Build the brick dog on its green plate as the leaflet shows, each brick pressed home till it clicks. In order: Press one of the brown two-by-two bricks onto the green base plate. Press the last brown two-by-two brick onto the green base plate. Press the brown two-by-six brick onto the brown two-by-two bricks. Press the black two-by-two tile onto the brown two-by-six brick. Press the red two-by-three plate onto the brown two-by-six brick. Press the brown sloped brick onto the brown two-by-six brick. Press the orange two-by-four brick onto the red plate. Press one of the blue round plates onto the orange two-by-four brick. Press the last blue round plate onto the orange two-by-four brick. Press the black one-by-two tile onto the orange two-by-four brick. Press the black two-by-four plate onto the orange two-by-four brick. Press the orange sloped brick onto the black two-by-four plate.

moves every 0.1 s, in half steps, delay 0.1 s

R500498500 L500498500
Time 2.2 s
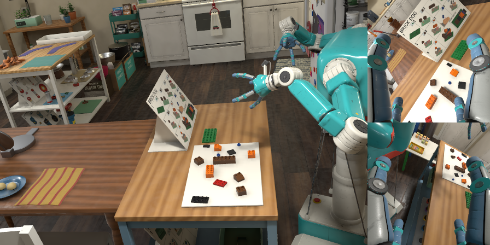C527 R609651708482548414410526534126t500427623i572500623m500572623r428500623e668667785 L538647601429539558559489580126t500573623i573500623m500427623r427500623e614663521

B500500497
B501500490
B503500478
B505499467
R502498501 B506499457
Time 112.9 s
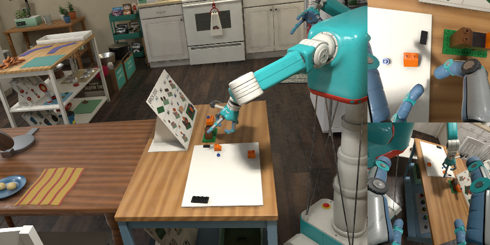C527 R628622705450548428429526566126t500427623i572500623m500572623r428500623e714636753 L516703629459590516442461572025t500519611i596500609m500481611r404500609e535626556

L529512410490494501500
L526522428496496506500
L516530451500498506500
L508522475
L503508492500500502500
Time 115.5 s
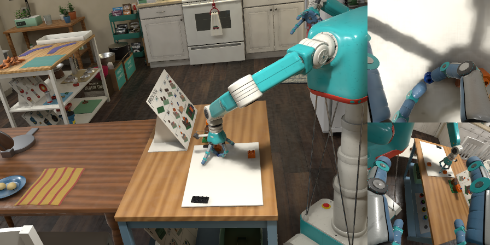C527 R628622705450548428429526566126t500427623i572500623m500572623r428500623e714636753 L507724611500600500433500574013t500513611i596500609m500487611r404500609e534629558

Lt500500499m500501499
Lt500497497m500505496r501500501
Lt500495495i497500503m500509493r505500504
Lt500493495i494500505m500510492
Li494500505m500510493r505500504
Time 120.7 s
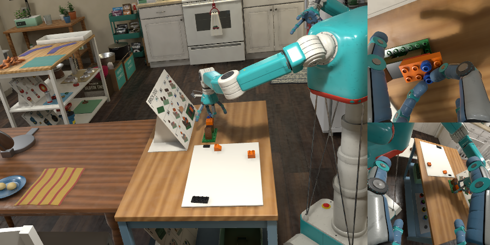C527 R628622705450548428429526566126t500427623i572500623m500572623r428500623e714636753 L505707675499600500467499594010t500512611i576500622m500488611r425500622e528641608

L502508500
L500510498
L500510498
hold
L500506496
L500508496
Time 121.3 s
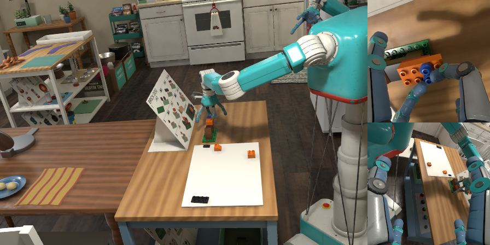C527 R629622705450548428429526566126t500427623i572500623m500572623r428500623e714636753 L505709675499600501467499594011t500512611i576500622m500488611r425500622e528642608

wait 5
L500500498t500497498m500506497
L500500496t500499500m500501500
Lt500502500m500498500
Lt500503500m500497500
Lt500505500m500495500
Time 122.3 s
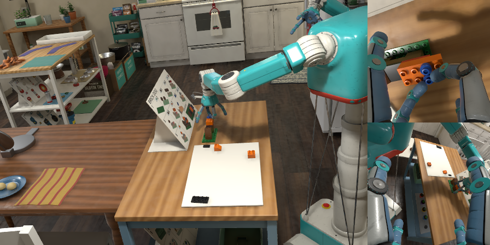C527 R628622705450548428429526566126t500427623i572500623m500572623r428500623e714636753 L505709675499600500467499594012t500513611i576500622m500488611r425500622e528642608

L502496498t500506500i506500497m500494500r494500497
L502478498i512500493m500494501r488500494
L500462496500500502500i515500490r488500493
L501466484505492510500i511500493m500498500r489500493
L504482470513486517500i509500493r491500493
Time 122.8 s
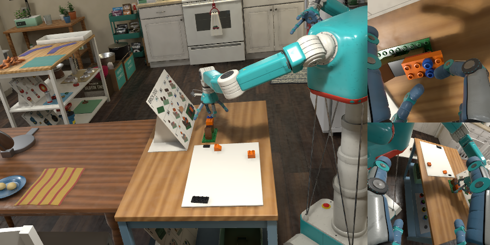C527 R628622705450548428429526566126t500427623i572500623m500572623r428500623e714636753 L505704675497600501466499594025t500519611i588500615m500481611r414500616e528640607

L505492464519482520500i506500495r492500494
L505496466521480520500r494500495
L507498466521478518500i503500498
L505496462519476516500
L505496456517474511500
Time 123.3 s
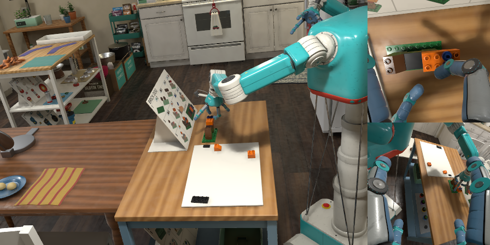C527 R628622705450548428429526566126t500427623i572500623m500572623r428500623e714636753 L506703666478597515451476584026t500519611i596500608m500481611r405500609e527639589

L506498452515472507500
L506498448512468501500
L506498446508466497500
L506498446506466494500
L504500446506466494500
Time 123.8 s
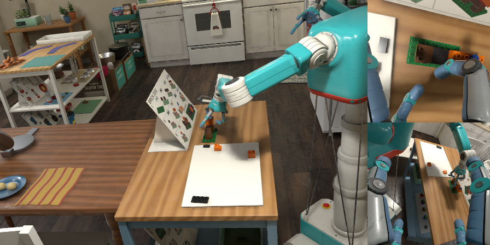C527 R628622705450548428429526566126t500427623i572500623m500572623r428500623e714636753 L507703652471594518430466563026t500519611i596500609m500481611r404500609e529636574

L504502448506466496500
L506504448506466500500
L506506450510466507500
L506510454511470511500
L505520464513474511500
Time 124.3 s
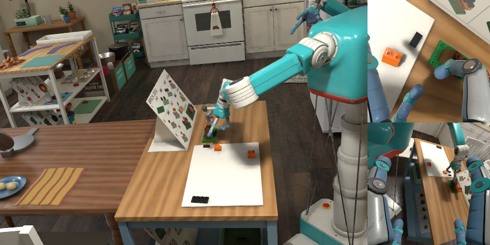C527 R628622705450548428429526566126t500427623i572500623m500572623r428500623e714636753 L508704639464592515415462535026t500519611i596500609m500481611r404500609e532632563

L504528474513478509500
L503520486508488505500
hold
hold
hold
L484506499493500487500t500505500m500495500
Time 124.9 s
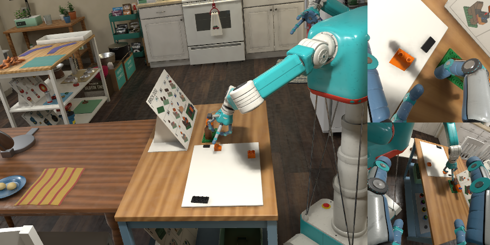C527 R628622705450548428429526566126t500427623i572500623m500572623r428500623e714636753 L509709634458589516413455522026t500519611i596500609m500481611r404500609e535635558

L466514497486498475500t500509501m500491500
L460518497484498471500
L462518497484498471500t500505500
L464518497484498473500
L468522498484498473500
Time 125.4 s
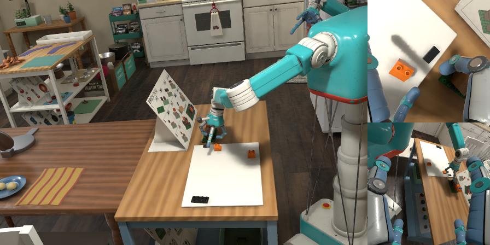C527 R628622705450548428429526566126t500427623i572500623m500572623r428500623e714636753 L501713634476597505406476524042t500528611i596500609m500473611r404500609e532636565

L474530498486500473500
L482536499486500475500
L492534499491498485500
L498530500
L498516498
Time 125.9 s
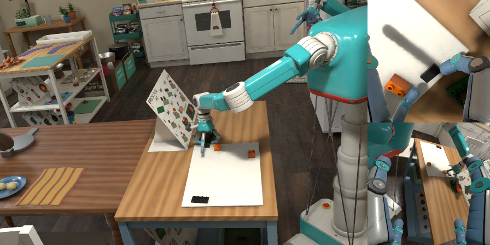C527 R628622705450548428429526566126t500427623i572500623m500572623r428500623e714636753 L495722633499600493403501525044t500529611i596500609m500472611r404500608e531643578

L500504498
hold
hold
L498500500t500499500m500504500
L498500502t500498500m500505500
